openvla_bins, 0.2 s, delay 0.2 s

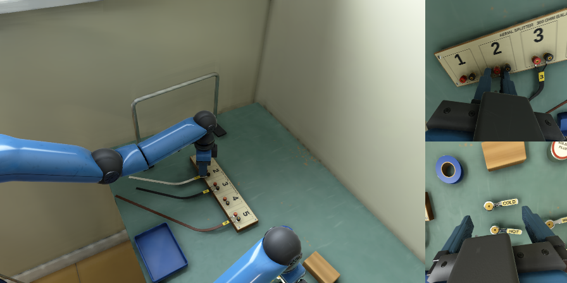R 186 341 802, 20 58 79, 57 59 -58, 94. L -35 99 1114, -5 71 70, 1 70 -71, 21. Camera 888, 5 -71 -70

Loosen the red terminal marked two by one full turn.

128 128 128 128 128 128 255 129 125 130 124 184 183 54
